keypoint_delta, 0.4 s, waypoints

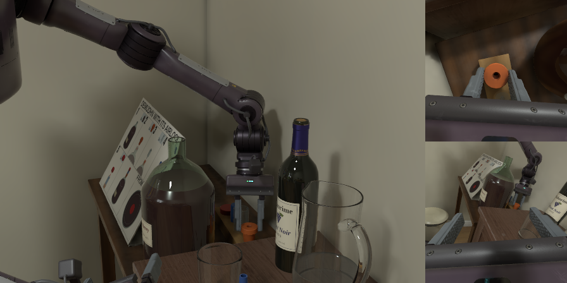R -144 490 793, 10 7 99, 91 -41 -7, 110. L 87 625 1226, -1 94 -34, -100 0 2, 39. Base. Camera 697, 0 32 95, 100 0 0

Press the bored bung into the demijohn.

R500500500501500500500500500 L501488500509500500489500500 B500500500
